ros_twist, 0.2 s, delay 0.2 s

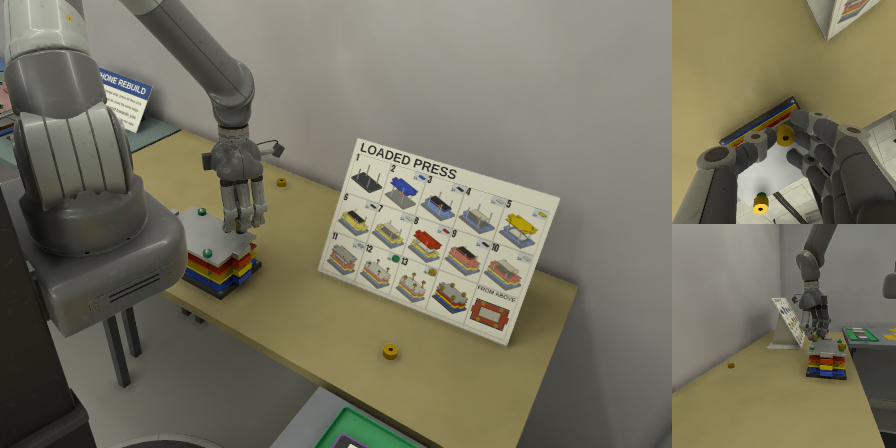R 397 135 122, -4 -10 -99, -34 -93 11, 22, tips 0 -22 176, 30 16 177, 0 24 179, -30 15 177. Base. Camera -145 -646 794, 60 55 -58, 71 -70 7

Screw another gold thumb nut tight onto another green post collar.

twist: {linear: {x: 0.004, y: -0.005, z: 0.002}, angular: {x: 0.00, y: 0.01, z: -1.36}}
gripper: {position: 0.007}
thumb: {thumb_x: 0.000, thumb_y: 0.000, thumb_z: 0.000}
index: {index_x: 0.000, index_y: 0.000, index_z: 0.000}
middle: {middle_x: 0.000, middle_y: 0.000, middle_z: 0.000}
ring: {ring_x: 0.000, ring_y: 0.000, ring_z: 0.000}
cmd_vel: {linear: {x: 0.000, y: 0.000}, angular: {z: 0.00}}
